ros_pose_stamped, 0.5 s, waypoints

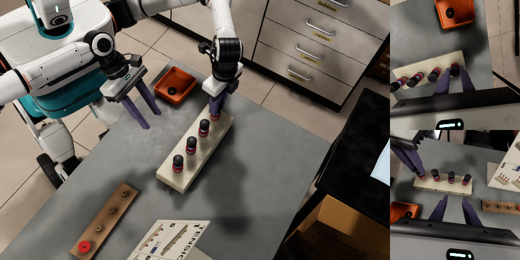R 439 66 157, 54 18 -82, 32 -95 0, 46. L 503 267 107, 0 0 -100, -19 98 0, 29. Base. Camera 957 -275 1135, -36 36 -86, 63 77 6
right_pose: {position: {x: 0.4391, y: 0.0656, z: 0.1566}, orientation: {x: -0.941, y: -0.153, z: -0.297, w: 0.049}}
right_gripper: {position: 0.0456}
left_pose: {position: {x: 0.5033, y: 0.2669, z: 0.1075}, orientation: {x: 0.097, y: -0.995, z: 0.000, w: 0.001}}
left_gripper: {position: 0.0285}
base: {forward: 0.0000, left: 0.0000, turn_left: 0.000}

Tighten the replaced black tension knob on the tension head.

right_pose: {position: {x: 0.4396, y: 0.0662, z: 0.1564}, orientation: {x: -0.942, y: -0.154, z: -0.295, w: 0.049}}
left_pose: {position: {x: 0.5038, y: 0.2669, z: 0.1071}, orientation: {x: -0.459, y: -0.888, z: -0.001, w: 0.001}}
left_gripper: {position: 0.0187}
base: {forward: 0.0003, left: 0.0000, turn_left: 0.000}
